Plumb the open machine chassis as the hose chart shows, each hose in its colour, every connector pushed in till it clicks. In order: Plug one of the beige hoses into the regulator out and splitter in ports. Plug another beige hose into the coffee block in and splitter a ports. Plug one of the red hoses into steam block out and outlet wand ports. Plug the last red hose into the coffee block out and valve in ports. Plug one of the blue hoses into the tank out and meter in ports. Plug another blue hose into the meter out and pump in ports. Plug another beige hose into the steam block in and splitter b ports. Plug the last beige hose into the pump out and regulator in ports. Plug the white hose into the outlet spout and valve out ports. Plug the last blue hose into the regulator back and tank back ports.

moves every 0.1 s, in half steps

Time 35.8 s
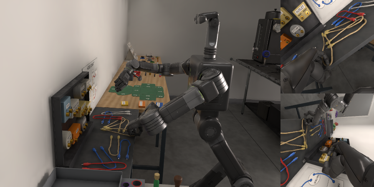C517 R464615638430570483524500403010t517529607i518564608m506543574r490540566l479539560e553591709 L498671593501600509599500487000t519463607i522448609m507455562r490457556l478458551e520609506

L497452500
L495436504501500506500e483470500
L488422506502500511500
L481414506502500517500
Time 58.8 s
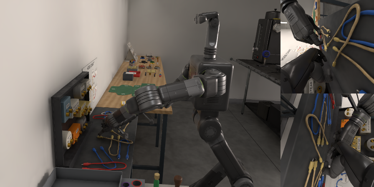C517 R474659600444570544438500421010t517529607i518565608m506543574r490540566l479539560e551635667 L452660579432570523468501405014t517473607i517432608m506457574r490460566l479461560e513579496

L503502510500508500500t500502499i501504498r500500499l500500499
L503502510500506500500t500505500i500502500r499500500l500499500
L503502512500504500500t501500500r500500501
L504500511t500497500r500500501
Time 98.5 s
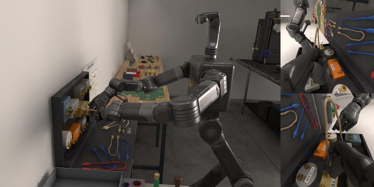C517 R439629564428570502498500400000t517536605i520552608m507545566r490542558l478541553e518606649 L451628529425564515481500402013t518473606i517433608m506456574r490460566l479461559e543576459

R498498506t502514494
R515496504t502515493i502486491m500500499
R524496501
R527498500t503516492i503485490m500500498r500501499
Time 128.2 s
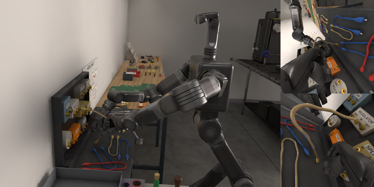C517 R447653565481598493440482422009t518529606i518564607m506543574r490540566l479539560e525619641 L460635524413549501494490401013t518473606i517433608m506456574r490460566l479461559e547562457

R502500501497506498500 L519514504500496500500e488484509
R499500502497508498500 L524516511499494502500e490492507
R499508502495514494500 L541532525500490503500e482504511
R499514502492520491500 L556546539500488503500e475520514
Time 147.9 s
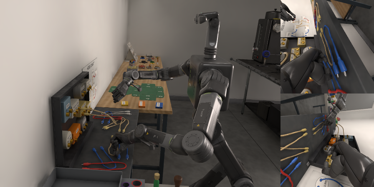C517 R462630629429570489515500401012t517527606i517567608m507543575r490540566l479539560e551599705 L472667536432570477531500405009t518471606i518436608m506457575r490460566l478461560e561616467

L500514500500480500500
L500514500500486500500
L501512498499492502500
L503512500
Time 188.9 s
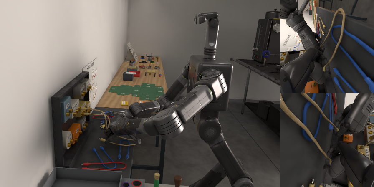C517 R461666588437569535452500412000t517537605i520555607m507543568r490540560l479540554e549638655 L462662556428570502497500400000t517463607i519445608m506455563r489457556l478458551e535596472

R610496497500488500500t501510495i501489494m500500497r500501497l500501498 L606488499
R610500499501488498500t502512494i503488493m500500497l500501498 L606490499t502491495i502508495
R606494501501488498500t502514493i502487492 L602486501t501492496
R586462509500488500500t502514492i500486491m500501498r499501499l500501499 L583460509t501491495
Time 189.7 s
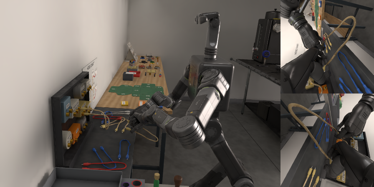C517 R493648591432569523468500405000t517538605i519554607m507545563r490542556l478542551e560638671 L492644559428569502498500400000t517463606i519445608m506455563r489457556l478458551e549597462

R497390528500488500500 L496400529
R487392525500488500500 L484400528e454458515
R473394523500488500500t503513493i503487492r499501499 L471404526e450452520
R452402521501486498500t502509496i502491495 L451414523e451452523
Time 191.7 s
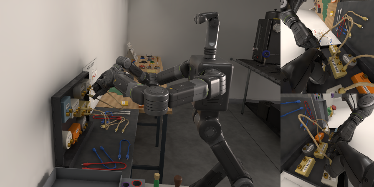C517 R445603599429570502498501400000t517537605i519555608m507545563r490543556l478542551e524605670 L442606568428570502498500400000t517463606i519445608m506455563r489457556l478458551e520576482

hold
L500498500500500487500
L496498502499500474500
L493496502499500467500
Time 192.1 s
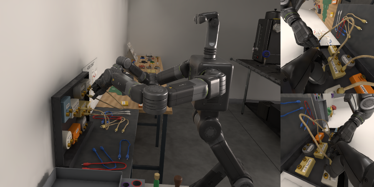C517 R445603599429570502498501400000t517537605i519555608m507545563r490543556l478542551e524605670 L441606568435576501498500400000t517463606i519445608m506455563r489457556l478458551e519575484

L493498502499500467500
L493496502499500477500
L492496501
L492496501
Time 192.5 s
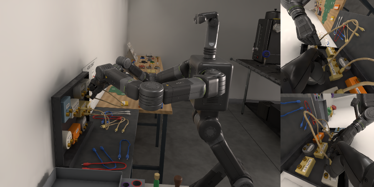C517 R444603599429570502498501400000t517537605i519555608m507545563r490543556l478542551e524605670 L440606569448585501498500400000t517463606i519445608m506455563r489457556l478458551e515573489

L494496501
L494496501
L494496501
L494492498t501491495i501508495
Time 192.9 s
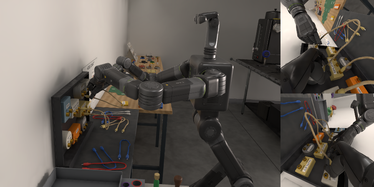C517 R445603599429570502498501400000t517537605i519555608m507545563r490543556l478542551e524605670 L439606569448585501498500400000t517463606i519445608m506455563r489457556l478458551e515573491

L492492497500500503500t501489495i501509495
L494488495499500514500t501488494i502511494
L494486495500498527500t501487493i503512493
L496488495501498536500t501485492i503514492
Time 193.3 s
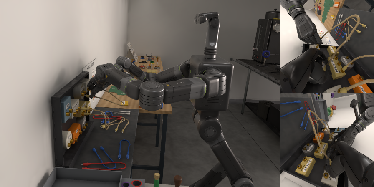C517 R445603599429570502498501400000t517537605i519555608m507545563r490543556l478542551e524605670 L438604569441581501498499400000t519462606i520445608m506455563r489457556l478458551e516574488

L495492496501500536500t501484490i502515490e516504472
L497496498501500523500
L500492497502500511500
Lt501484491
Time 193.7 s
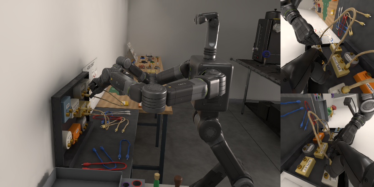C517 R445603599429570502498501400000t517537605i519555608m507545563r490543556l478542551e523606670 L437604569429570501498500400000t519462606i519445608m506455563r489457556l478458551e518574484

hold
hold
hold
hold
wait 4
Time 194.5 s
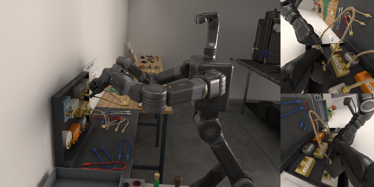C517 R445603599429570502498501400000t517537605i519555608m507545563r490543556l478542551e523606670 L437604569428570502497500400000t519462606i519445608m506455563r489457556l478458551e518575484

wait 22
L497494498
L488492496t502480488i504519487
L479490492t502480487i504519486
L468490489
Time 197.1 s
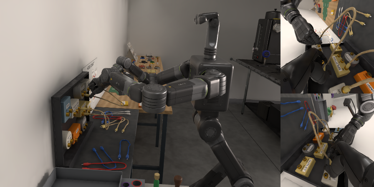C517 R445603599428570502498501400000t517537605i519555608m507545563r490543556l478542551e523606670 L437604569429570502497500400000t519462606i519445608m506455563r489457556l478458551e518575485

L464490488499498504500
L465492487
R494502498500500500500 L470492487
L478492489
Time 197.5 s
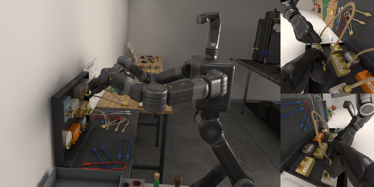C517 R446602599428570502498500400000t517537605i519555608m507545563r490543556l478542551e524606670 L436604569428570502496499400000t520462604i520444606m506455563r489457556l478458551e517575486

L489492492
L490492493
hold
R500498500
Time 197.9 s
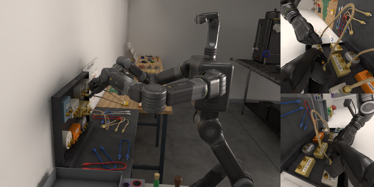C517 R445603599428570502498500400000t517537605i519555608m507545563r490543556l478542551e523606670 L436604569428570502497499400000t520461605i519444607m506455563r489457556l478458551e518575485

hold
hold
L494496495
L498498499
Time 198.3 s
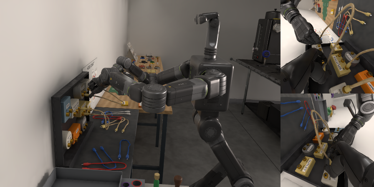C517 R445603599428570502498500400000t517537605i519555608m507545563r490543556l478542551e523606670 L436603569428569502497499400000t519461605i519444607m506455563r489457556l478458551e518575485

L501496496502498501500
L502494494502498501500
L493494492
L483494492
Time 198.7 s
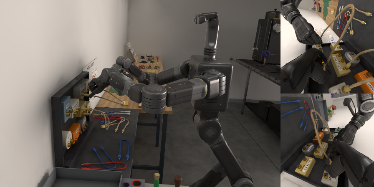C517 R444603599428570502498500400000t517537605i519555608m507545563r490543556l478542551e523606670 L436604569428570502498500400000t519461605i519444607m506455563r489457556l478458551e518575485

L473494490
L465494487
L464496485
L465498484
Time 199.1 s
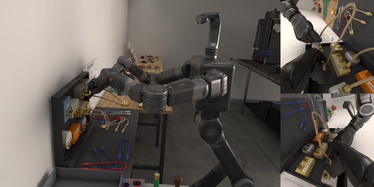C517 R446603599428569502498500400000t517537605i519555608m507545563r490543556l478542551e524606670 L435604568428570502497500400000t519461604i520444606m506455563r489457556l478458551e517576486

hold
L474496485
L478490489t501483492i503518491
L478486489
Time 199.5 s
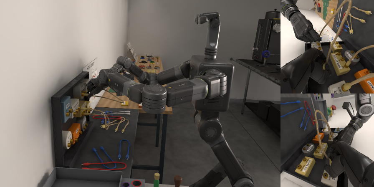C517 R445603599428570502498500400000t517537605i519555608m507545563r490543556l478542551e523606670 L434604568428570502497500400000t519460602i520445605m506455563r489457556l478458551e517576486

L479486492
L478486493
L477486498
L477488498
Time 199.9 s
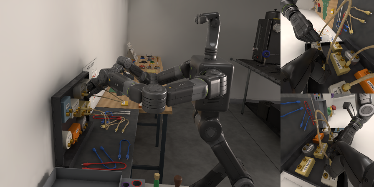C517 R445603599428570502498501400000t517537605i519555608m507545563r490543556l478542551e523606670 L434604568428570502497500400000t519460603i520445605m506455563r489457556l478458551e517576486

L477492498
L477494498
L476492495
L480492493
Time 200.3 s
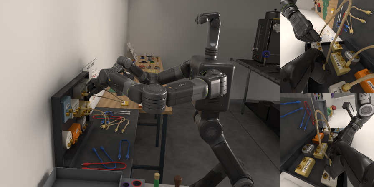C517 R445603599428569502498501400000t517537605i519555608m507545563r490543556l478542551e523606670 L434604568428569502497500400000t519460603i519445605m506455563r489457556l478458551e517576486

L491490496
L500492500e502488494
L502492501
Lt502482490
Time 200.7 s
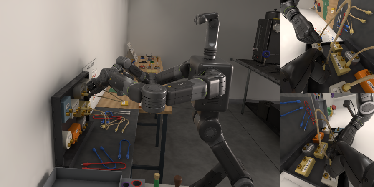C517 R444603599428570502498501400000t517537605i519555608m507545563r490543556l478542551e523606670 L435604568428569502498500400000t519461604i519445606m506455563r489457556l478458551e518574485

hold
hold
Lt501483491i503517490m500500501r500500501
Lt500492496i501508495m500501505r501502503l500500502
Lt499503501i499497500m500501509r501503506l501503505
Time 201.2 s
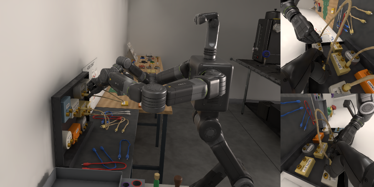C517 R445603599428570502498501400000t517537605i519555608m507545563r490543556l478542551e523606670 L435604568428569501498500400000t519461604i519445607m506456564r490458557l478458552e518574485

Lt499507502i499493501m500501509r500501505l501503507
Lt499507502i499493502r500501503
Li499495501r500500502l500500504
R505506494 L509488502t500501500i500499500m500500501r500500502
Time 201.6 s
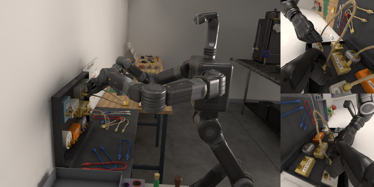C517 R444603599428570502498501400000t517537605i519555608m507545563r490543556l478542551e523606670 L434603568428569501498500400006t518468606i518437608m506457573r490460563l479461559e518574485

R505520479499500502500 L518474499r500500502
R507538463492500501500 L529468481500504503500i500501500r500500502
R507552450482500501500 L537474450500510503500r500500502
R506560442474500501500 L540486425501514506500
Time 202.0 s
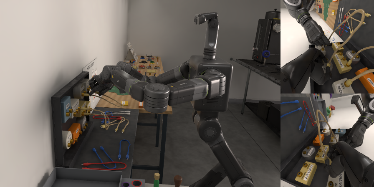C517 R445610592428569498498494400000t517537605i519555608m507545563r490543556l478542551e525611667 L439598564427568504495500400006t518468606i518438608m507457574r490460565l478461560e521573480

R505562439467500501500 L543492412501516506500
R501562441466500502500 L540496413501518506500
R497564443469500502500t501508497i501492496 L538496416501516506500
R493556450476500502500t501507497i501493496 L532498427501512506500e557508453
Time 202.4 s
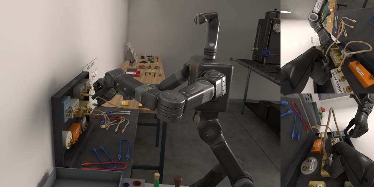C517 R445624579428567482498472404000t517537606i519555608m507545563r490543556l478542551e532623660 L447597546425565513484500401006t518468606i518438608m507457574r490460566l478461560e534576466

R486542462486502502500 L527498440e546500465
R485524479 L519498461500502500500e528496479
R493512492 L509498484
hold
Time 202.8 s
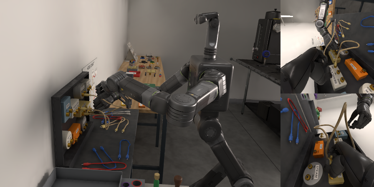C517 R442631573427565479497466406000t517537606i519555608m507545563r490543556l478542551e533625655 L451597537424564515481501402006t518468606i518438608m507457574r490460566l478461560e541576461

hold
L502498504
hold
hold
R502496501
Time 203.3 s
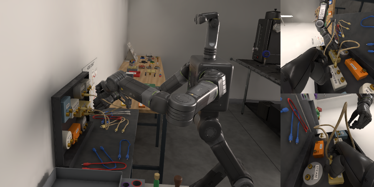C517 R442630573427565479497466406000t517537606i519555608m507545563r490543556l478542551e533625655 L451597537424564515481501402006t518468606i518438608m507457574r490460566l478461560e541576461

R502496501
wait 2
R511506498
R518516493
R522524491
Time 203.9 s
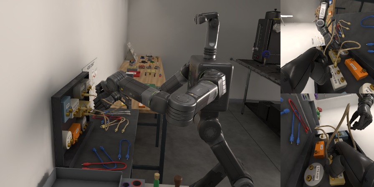C517 R444632572427565479497466406000t517537606i519555608m507545563r490543556l478542551e534627655 L451597537424564515481501402006t518468606i518438608m507457574r490460566l478461560e541576461

R519522491
R512514497
Rt502508496i502492495
Rt502510495i502490494
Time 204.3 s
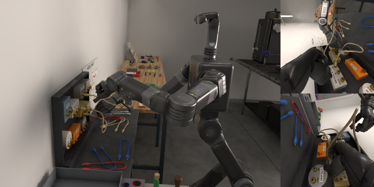C517 R446635571427565479497466406000t517537606i519555608m507545563r490543556l478542551e536629654 L451597537424564515481501402006t518468606i518438608m507457574r490460566l478461560e541576461

Rt502508496i502492495
Rt501507497i501493496
hold
hold
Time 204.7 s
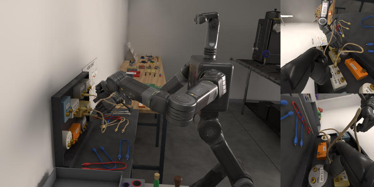C517 R446635571427565479497466406000t517537606i519555608m507545563r490543556l478542551e536629654 L451597537424564515481501402006t518468606i518438608m507457574r490460566l478461560e541576461

hold
R500498503
hold
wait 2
R480478510
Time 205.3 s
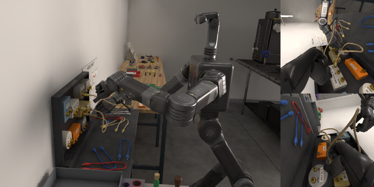C517 R446635571427565479497466406000t517537606i519555608m507545563r490543556l478542551e536628654 L451597537424564515481501402006t518468606i518438608m507457574r490460566l478461560e541576461

R461462519
R468466516498500499500t502508496i502492495
R487486508t502507497i502493496
hold
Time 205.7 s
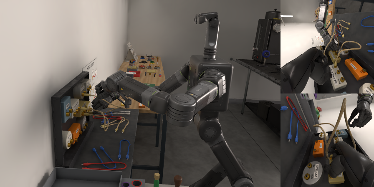C517 R440631573428566478497466406000t517537606i520555608m507545563r490543556l478542551e532624655 L450597537424564515481501402006t518468606i518438608m507457574r490460566l478461560e541576461

hold
hold
hold
hold
R499498502502500501500
